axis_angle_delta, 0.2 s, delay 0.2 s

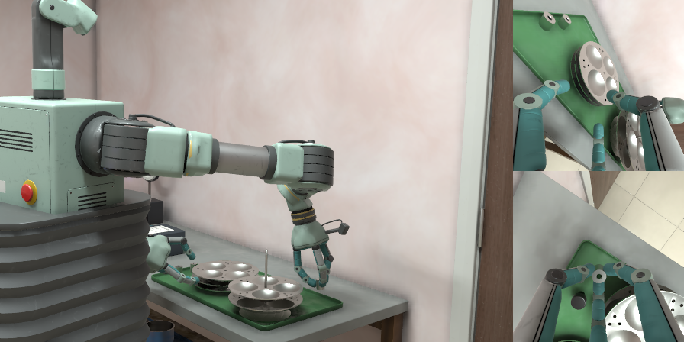R 570 -322 73, 10 -26 -96, -98 15 -15, 16, tips 0 -14 146, 14 9 145, -14 8 146. L 418 -18 86, 89 -19 -43, 42 -9 90, 72, tips 0 22 147, 47 -28 147, -47 -27 146. Base. Camera -832 -1182 594, 79 60 -15, 61 -79 2

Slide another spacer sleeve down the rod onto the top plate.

right position: -6.8 4.1 7.5; rotation: 0.43 0.25 0.87 8.0; gripper: 0.0; thumb: 0.0 1.2 -0.5; index: -1.3 -0.8 -0.7; middle: 1.4 -0.8 -0.8
left position: 0.0 0.0 0.0; thumb: 0.0 0.1 0.1; index: 0.0 0.0 0.0; middle: 0.0 0.0 0.1
base: 0.0 0.0 0.0
